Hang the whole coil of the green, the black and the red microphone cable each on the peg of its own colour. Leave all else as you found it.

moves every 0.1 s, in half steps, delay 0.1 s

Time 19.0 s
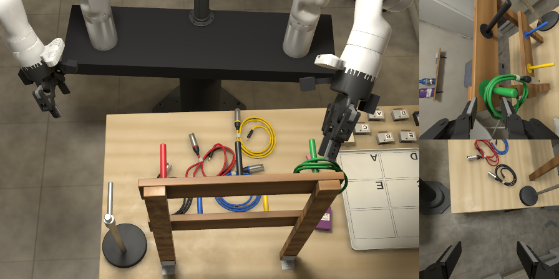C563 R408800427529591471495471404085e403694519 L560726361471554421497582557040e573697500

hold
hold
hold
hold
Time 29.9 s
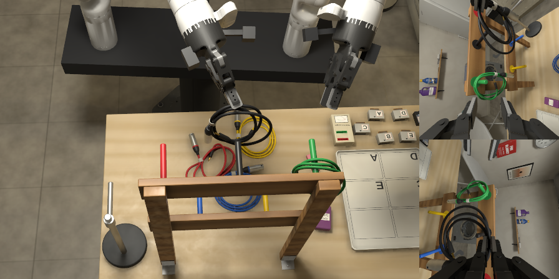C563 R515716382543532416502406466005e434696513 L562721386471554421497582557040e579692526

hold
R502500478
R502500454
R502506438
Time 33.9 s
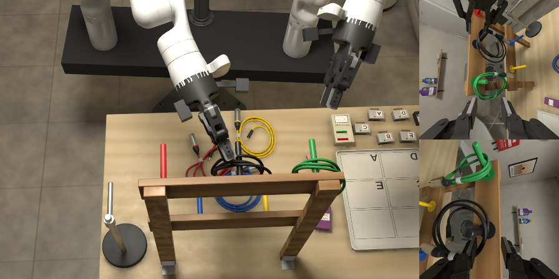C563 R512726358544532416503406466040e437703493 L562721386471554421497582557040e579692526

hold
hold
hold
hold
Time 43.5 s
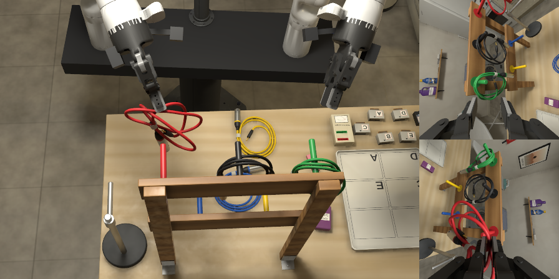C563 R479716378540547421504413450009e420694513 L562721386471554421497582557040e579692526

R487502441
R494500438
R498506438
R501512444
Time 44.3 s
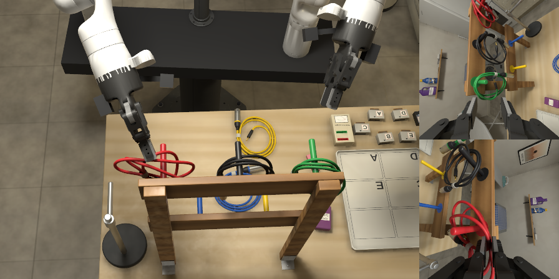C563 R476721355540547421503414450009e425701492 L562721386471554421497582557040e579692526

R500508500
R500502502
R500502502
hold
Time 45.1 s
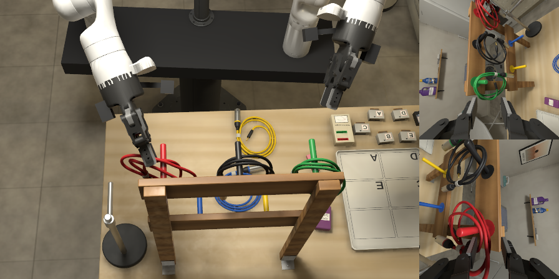C563 R476724355540547421503414450040e424701493 L562721386471554421497582557040e579692526

hold
hold
hold
hold
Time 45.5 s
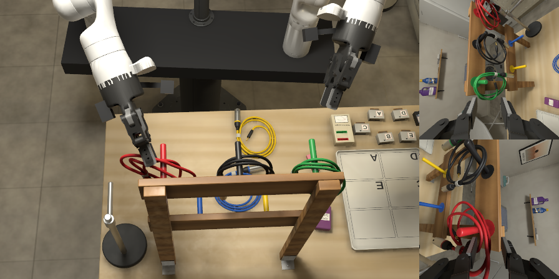C563 R476724355540547421503414450040e424701493 L562721386471554421497582557040e579692526

hold
hold
hold
hold
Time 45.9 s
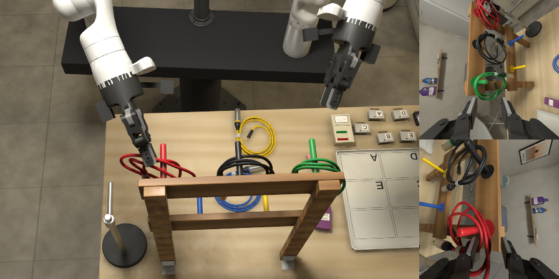C563 R476724355540547421503414450040e424701493 L562721386471554421497582557040e579692526

hold
hold
hold
hold
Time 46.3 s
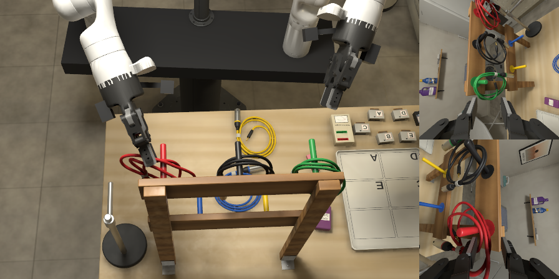C563 R476724355540547421503414450040e424701493 L562721386471554421497582557040e579692526

R491502515 L480502496498496502485
R483502532 L459504492496492504500
R481498534 L445504491496492504500
R487500529 L453502490494490503500
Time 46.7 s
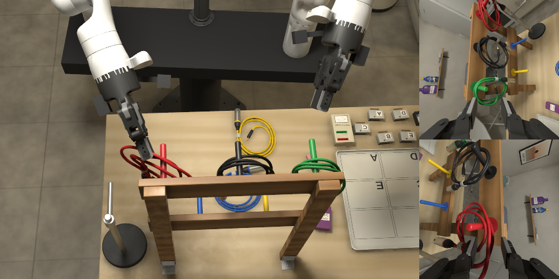C563 R473724359540547421503413450040e423699496 L556722384473552419493583556040e579692526

R489504529500500500500 L449504493494490503500
R485498529 L449504491494490505500
R485494535 L453504490496490504500
R487498537 L455508488496490502500
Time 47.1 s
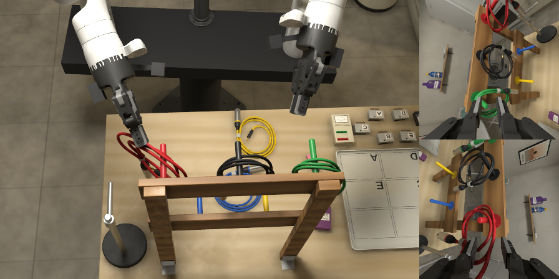C563 R471724366540546421503413451040e420697504 L545722382478549416486584552025e579692527

R483496538 L451506488494492503500
R481494540 L454506484494490505500
R484494548 L455510474494488505500e466502477
R483496554 L451516466494488505500e449504472
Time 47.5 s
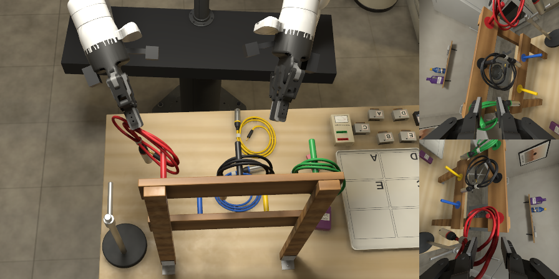C563 R467723375540546421503413451040e417694513 L535724379483546413480585548025e577693523

R482494550 L452516460494488505500e443506469
R486496543 L457516464494492503500e447508471
R490500527 L484510473496494502500
R495500512 L495504488498496502500
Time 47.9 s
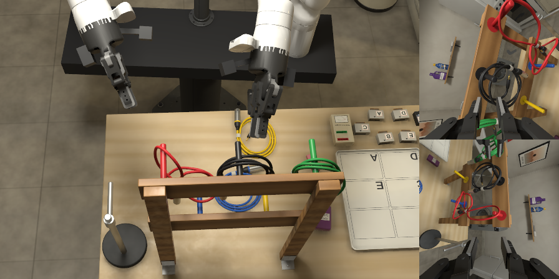C563 R464722385540546421503413451040e414693524 L527727371488542410475586544025e566694517

hold
hold
hold
hold
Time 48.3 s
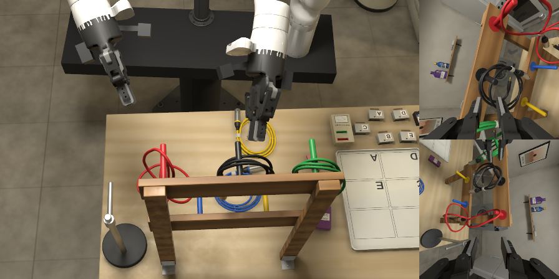C563 R463722386540547421503413450040e414693525 L526727370489542410473586543025e564694516

hold
L502500500
R502498500
L502500500
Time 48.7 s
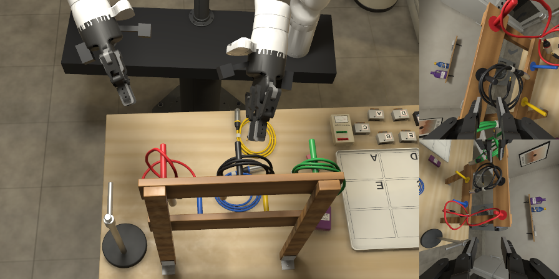C563 R463722386540547421503413450040e414693525 L526727370489542410473586543025e564694516

R502500500
hold
hold
L500500498
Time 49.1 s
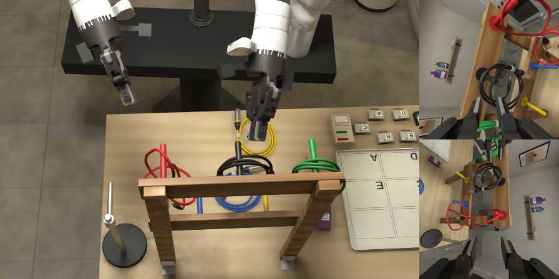C563 R464722386540547421503413450040e414693525 L527727370489542410473586543025e564694516

L499506488
L496512478
L494514474
L496510474
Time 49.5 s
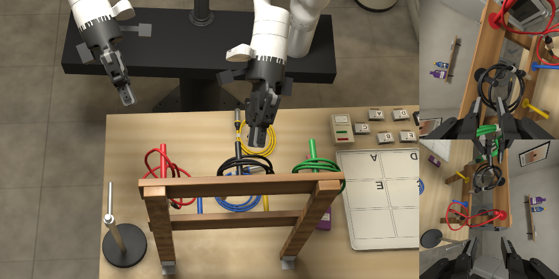C563 R464722386540547421503413450040e414693525 L526729366489542410474586543025e561695513

L498512476
L498512480500500498500
L497504490
hold
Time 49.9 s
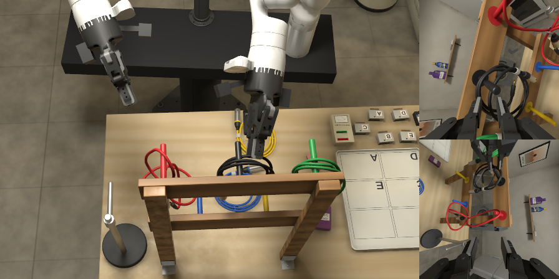C563 R464722385540547421503413450040e414693525 L525732362489542410474586543025e559696509

hold
L500500500500500500475
hold
hold
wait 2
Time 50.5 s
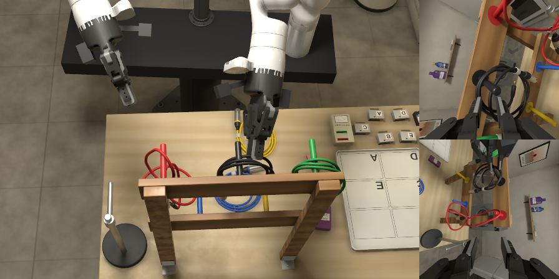C563 R464722386540547421503413450040e414693525 L525731362489542410474586543021e559696509

hold
hold
hold
hold
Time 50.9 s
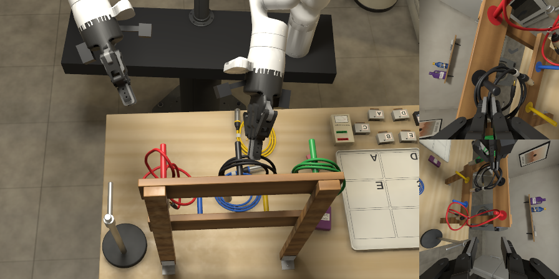C563 R464722386540547421503413450040e414693525 L525732362489542410474586543005e559696509

hold
hold
hold
L500500502
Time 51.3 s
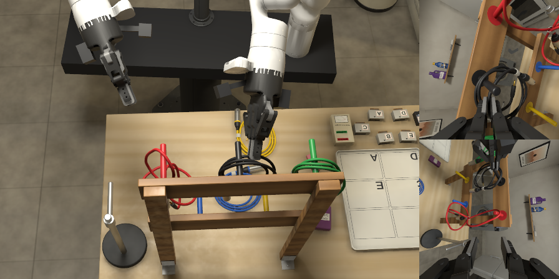C563 R464722386540547421503413450040e414693525 L525731362489542410474586543005e559696509

L499498514
L496496526
L497496532
L499500532500500500500
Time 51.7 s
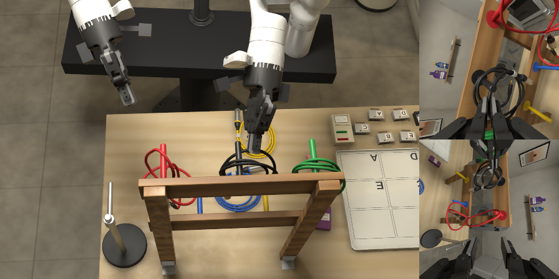C563 R464722386540547421503413450040e414693525 L525731366489542410474586543005e560695512

L499494530
L498488526
L498480518
L501474508
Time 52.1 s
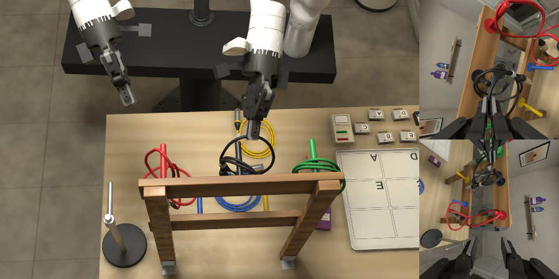C563 R464722386540547421503413450040e414693525 L524729373489541410474587543005e564694517

L500470502
L498472500
L500486500
hold
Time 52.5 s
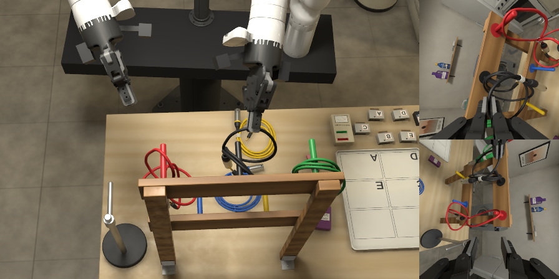C563 R464722386540547421503413450040e414693525 L525723373489542410474586543005e565694518

L500498498
hold
hold
hold
